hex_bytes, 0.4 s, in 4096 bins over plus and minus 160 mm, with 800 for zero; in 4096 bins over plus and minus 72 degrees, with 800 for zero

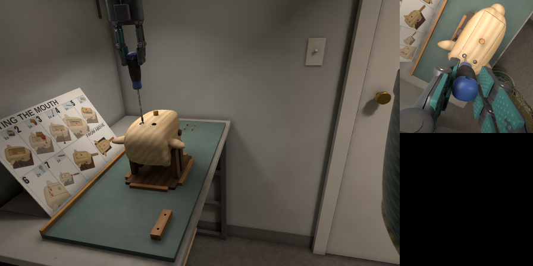R -187 99 729, 1 100 1, 100 -1 2, 31. Base. Camera 1329, -2 42 91, 100 4 0

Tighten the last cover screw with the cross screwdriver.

7E37CE7FF7FB7FE2CBFFF800800800
